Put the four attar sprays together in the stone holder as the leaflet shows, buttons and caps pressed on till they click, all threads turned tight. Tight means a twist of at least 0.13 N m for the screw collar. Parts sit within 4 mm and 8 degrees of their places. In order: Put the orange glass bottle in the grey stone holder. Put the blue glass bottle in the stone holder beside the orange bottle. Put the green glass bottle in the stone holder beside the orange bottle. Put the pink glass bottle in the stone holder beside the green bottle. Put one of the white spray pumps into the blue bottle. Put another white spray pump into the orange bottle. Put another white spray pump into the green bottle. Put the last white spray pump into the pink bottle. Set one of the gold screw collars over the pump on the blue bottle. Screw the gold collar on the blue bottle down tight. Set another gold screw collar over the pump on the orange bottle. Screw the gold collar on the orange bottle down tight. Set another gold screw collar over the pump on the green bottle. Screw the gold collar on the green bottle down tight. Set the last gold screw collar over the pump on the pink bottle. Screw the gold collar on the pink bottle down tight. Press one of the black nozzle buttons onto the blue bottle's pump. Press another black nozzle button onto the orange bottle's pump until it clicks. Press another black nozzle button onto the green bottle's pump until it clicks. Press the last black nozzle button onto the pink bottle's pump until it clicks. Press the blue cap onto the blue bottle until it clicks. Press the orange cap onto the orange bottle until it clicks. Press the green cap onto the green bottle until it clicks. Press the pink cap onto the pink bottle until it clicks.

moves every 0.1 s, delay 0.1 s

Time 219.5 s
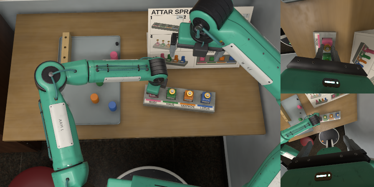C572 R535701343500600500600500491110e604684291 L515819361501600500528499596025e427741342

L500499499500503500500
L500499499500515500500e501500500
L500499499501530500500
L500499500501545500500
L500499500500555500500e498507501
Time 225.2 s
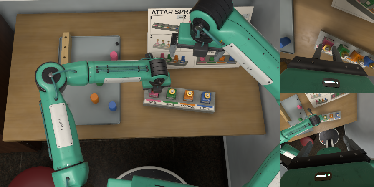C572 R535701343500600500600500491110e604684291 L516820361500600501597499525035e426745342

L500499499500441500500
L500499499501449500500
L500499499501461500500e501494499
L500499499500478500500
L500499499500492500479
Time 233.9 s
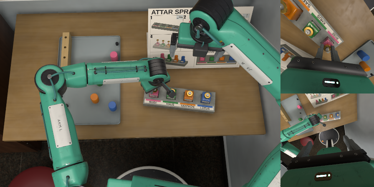C572 R535701343499600500600501491110e603684291 L515820361501600500405500470025e425752343

L500500499500558500500e499503500
L500500499500558499500
L500500499500557499500e499503500
L500499500501549499500
L500499499501538500500
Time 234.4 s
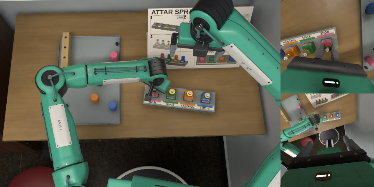C572 R535701343499600500600501491110e603684291 L515821361501600499419501558025e424754343

L500500499500522500500
L500500499500508500510
hold
hold
hold
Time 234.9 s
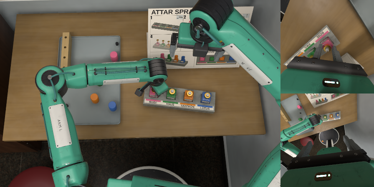C572 R535701343500600500600500491110e603684291 L515821361501600500444500583036e424754343

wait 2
L500496499500499500500
L500491499500496500494
L500482500500490500500
L499474500500483500500
L494474503500474500500e495486497
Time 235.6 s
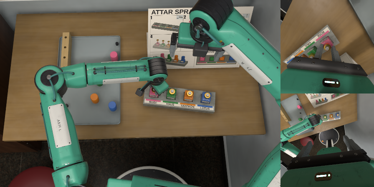C572 R535701343500600500600500491110e603684291 L515817361501600500439500579030e424753343

L487480506500468500500e490485495
L476489513500463501500
L466496519500461501500
L457499524500460500500
L450499527500460500500e468501486
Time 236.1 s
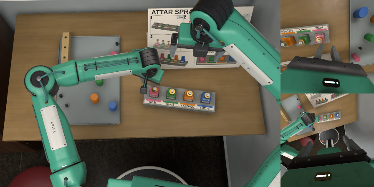C572 R535701343499600500600501491110e604684291 L506809366500600500405500531030e417747340

L447501529500463501500e469500485
L447504529500467501500e473502486
L448512529500474500500
L450519528500482500500
L457527524500490501500
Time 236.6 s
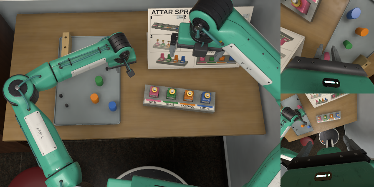C572 R535701343500600500600500491110e604684291 L479812382501600500405501469030e400749332

L466531519501495501500
L478529512e495513498
L487524506e500509501
L495516502
L499508500
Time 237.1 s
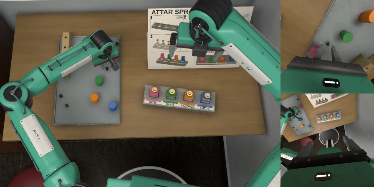C572 R535701343500600500600500491110e604684291 L462826391500600500409500460030e395756329

L500502500
hold
L501499499
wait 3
L501498499
hold
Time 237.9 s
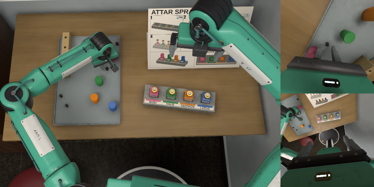C572 R535701343500600500600500491110e603684291 L462829392500600500408500460030e395757329

L502498499
hold
hold
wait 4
L500506499
L499513498
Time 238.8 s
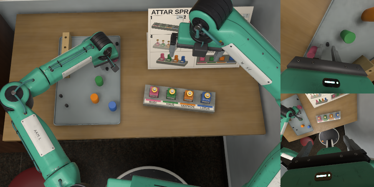C572 R535701343500600500600500491110e603684291 L462829392500600500408500460030e395757329

L499516498
L500513499
L501507499
hold
hold
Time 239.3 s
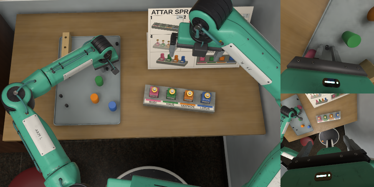C572 R535701343500600500600500491110e603684291 L462835392500600500408500460030e395760329

L501499499500500500470
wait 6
L500499499
hold
hold
hold
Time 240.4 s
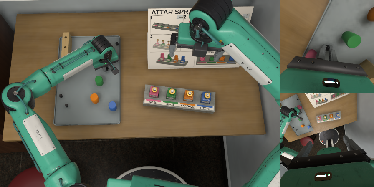C572 R535701343500600500600500491110e603684291 L462836391500600500408500460013e395761329

L501496499
L503491498500501500500
L510480496500503500500
L518470493500505500500e507486504
L531462490500507500500e514481508
L542459485500510500500e521482512
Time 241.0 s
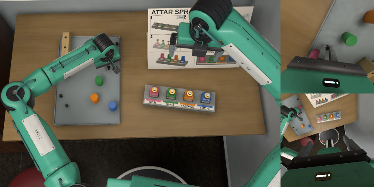C572 R535701343500600500600500491110e603684291 L465828390501600500407501463013e396757330

L552460482500513500500e528482515
L558465480500515500500e536484518
L562476478500516500500e541488519
L563487477500516500500e544495519
L563494478500516500500e547498518
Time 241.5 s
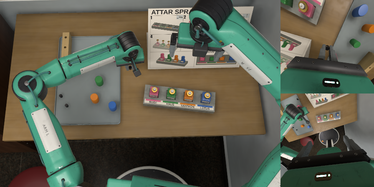C572 R535701343500600500600500491110e603684291 L493811381500600500401500486013e411748337

L562498478500516500500e548501516
L562499478500516499500e551501514
L562499478500516499500e551501511
L562499478500517499500e555502509
L562499478500517500500e558504506
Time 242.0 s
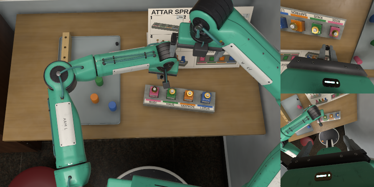C572 R535701343500600500600500491110e603684291 L526809370500600500401500516013e436747345

L562499478500516500500e558503502
L561499478500515499500e558504499
L557498480501515499500e555504496
L551499482501513499500e548503493
L539499485500510499500
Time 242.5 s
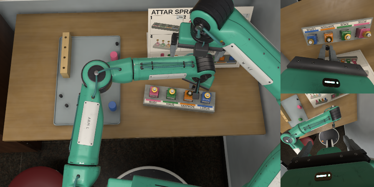C572 R536701343499600500600501491110e603684291 L558809359499600499410500544013e466748345

L527499490500507499500
L515501494500504499500
L506505497500502500500
L501505499
L500504499
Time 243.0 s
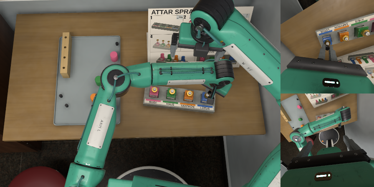C572 R536701343499600500600501491110e603684291 L571810354500600499416500554013e479750343

L499502499
hold
hold
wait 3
L498499499
L497500499
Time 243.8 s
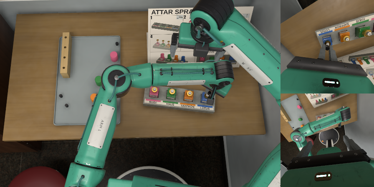C572 R536701343499600500600501491110e603684291 L571812354500600499416500554013e479751343

hold
hold
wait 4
L499501499501501499500
L499503498
L499504499
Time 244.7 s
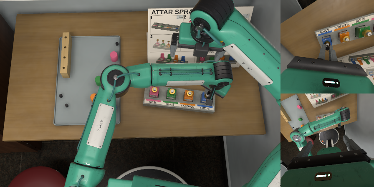C572 R536701343499600500600501491110e603684291 L571813354501600500417500555013e478751343

L499503500
L499503499
L499503499
hold
hold
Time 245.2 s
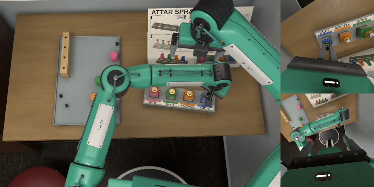C572 R536701343499600500600501491110e603684291 L571815354500600500417500555013e478752343

hold
L499501499
L499503499
L499504499
L499506499
hold
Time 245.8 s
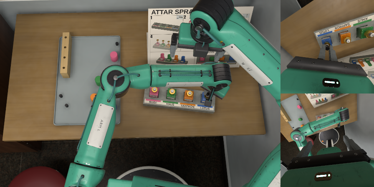C572 R535701343499600500600501491110e603684291 L571815354501600500417500555013e478753343

hold
L499503499
L499500499
L499497498
L499495498e500497500
L499494499e501496500
Le501499500
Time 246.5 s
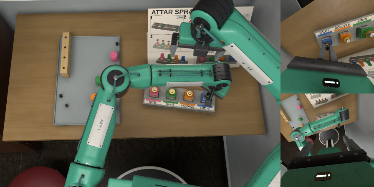C572 R536701344499600500600501491110e603684291 L571815354500600500417500555013e478752343

hold
hold
hold
hold
hold
hold
